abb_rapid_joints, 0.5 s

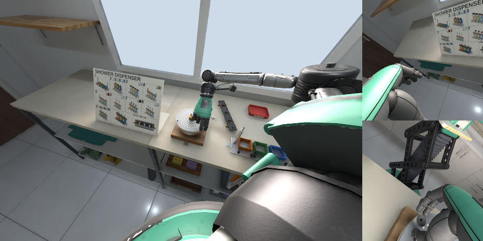R joints 82 73 -96 92 119 -91 -117, 353 -351 111, 0 -1 -100, -68 74 -1, 30, tips 14 23 124, 24 68 125, 6 69 126, -10 41 59, -22 41 53. L joints 89 66 -52 132 79 -101 60, 381 196 390, 0 0 -100, -100 0 0, 96, tips 15 12 123, 21 -106 124, 4 -106 125, -13 -107 122, -28 -104 102. Torso joints 356. Base. Head -32 45. Camera 83 -43 554, 58 -37 -73, -53 -85 2
T_ROB_R: MoveAbsJ [81.6,73.5,-96.0,92.4,119.4,-91.0,-117.2], vmax, fine, tool0;
T_ROB_R: g_MoveTo 30.5;
T_ROB_R: Set_thumb [14.4,23.0,124.1];
T_ROB_R: Set_index [24.0,67.9,125.2];
T_ROB_R: Set_middle [6.0,69.0,125.6];
T_ROB_R: Set_ring [-10.4,41.3,58.8];
T_ROB_R: Set_little [-22.3,40.7,53.4];
T_ROB_L: MoveAbsJ [88.9,65.9,-52.2,132.4,79.0,-100.5,60.3], vmax, fine, tool0;
T_ROB_L: g_MoveTo 96.0;
T_ROB_L: Set_thumb [15.1,12.0,123.1];
T_ROB_L: Set_index [21.1,-105.7,124.2];
T_ROB_L: Set_middle [4.0,-106.2,125.3];
T_ROB_L: Set_ring [-12.5,-106.9,121.6];
T_ROB_L: Set_little [-28.1,-104.4,102.2];
Set_torso [356.0];
Set_base [0.0,0.0,0.0];
Set_head [-31.9,45.0];

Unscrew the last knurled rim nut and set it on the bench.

T_ROB_R: MoveAbsJ [75.4,94.9,-93.4,110.9,120.5,-52.3,-69.7], vmax, fine, tool0;
T_ROB_R: g_MoveTo 31.8;
T_ROB_R: Set_thumb [14.7,22.6,124.0];
T_ROB_R: Set_index [24.0,69.6,125.2];
T_ROB_R: Set_middle [6.0,70.2,125.6];
T_ROB_R: Set_ring [-9.9,39.5,64.9];
T_ROB_R: Set_little [-22.0,40.1,57.7];
T_ROB_L: MoveAbsJ [88.9,65.9,-52.1,132.4,79.0,-100.6,60.3], vmax, fine, tool0;
